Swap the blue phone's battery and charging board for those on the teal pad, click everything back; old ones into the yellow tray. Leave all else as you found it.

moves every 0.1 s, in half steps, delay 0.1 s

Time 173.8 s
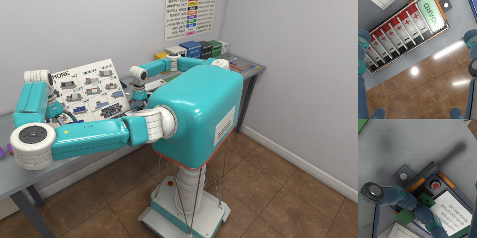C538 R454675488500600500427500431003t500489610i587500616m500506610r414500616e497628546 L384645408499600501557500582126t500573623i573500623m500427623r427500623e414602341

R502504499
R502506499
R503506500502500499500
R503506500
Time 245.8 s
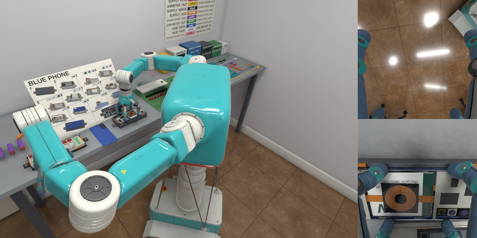C538 R440674475500600500400500503092t500448624i553500623m500554624r447500623e461627544 L408645355499600500518500598126t500573623i573500623m500427623r427500623e462602306

R500518500
R500520500
R500524500
R500526500
R500526500
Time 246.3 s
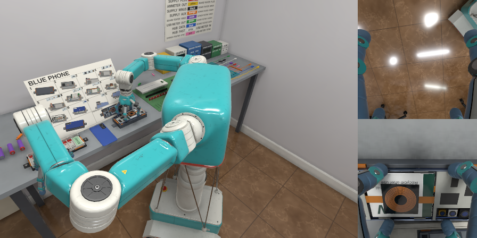C538 R440675475500600500400500503092t500448624i553500623m500554624r447500623e461627544 L409645354499600500518500598126t500573623i573500623m500427623r427500623e462602306

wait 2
R500516500t500511499i482500499m500484499r516500499
R500506500t500504500i491500500m500492500r508500500
R500504500t500497500i501500500m500501500r498500500
R500502500t500494500i505500500m500504500r495500500
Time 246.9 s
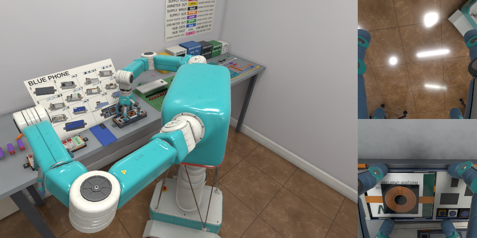C538 R440675475500600500400500503092t500448623i553500623m500554623r447500623e461627544 L408645355499600500518500598126t500573623i573500623m500427623r427500623e462603306

R500492500t500494500m500505500r494500500
R502482499t500495500i506500500m500505500r494500500e498484501
R500478497501502502500i503500500m500502500r497500500
R498480494501506502500t500500499i501500500r499500500
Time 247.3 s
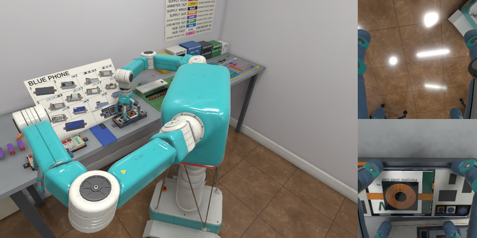C538 R439672475500600500400500503103t500442623i558500623m500558623r442500623e461625544 L408645355499600500518500598126t500573623i573500623m500427623r427500623e462602306

R493488488500516500500t500501500i499500500r501500500
R486494483500526500500
R484498477500532500500
R482498474498534501500
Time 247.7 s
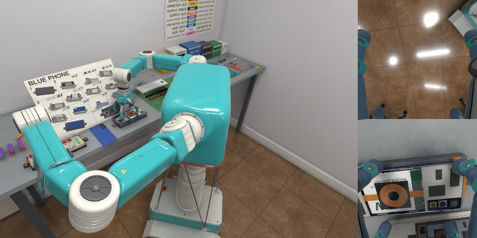C538 R437671473500600500402500518103t500442623i558500623m500558623r442500623e459624541 L408645355499600500518500598126t500573623i573500623m500427623r427500623e462602306

R482498474498534501500
R480496475500536500500
R480496475500536500500
R480498472500534500500
